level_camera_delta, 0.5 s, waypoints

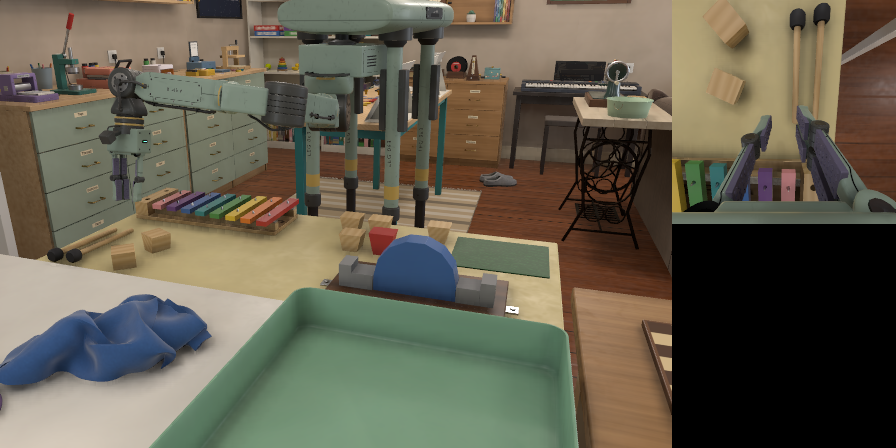R -480 364 1228, -6 98 -19, -95 0 33, 31. Base. Camera 471, 0 34 94, 100 0 0

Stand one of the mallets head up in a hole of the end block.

R445523410522499492499 B500500500
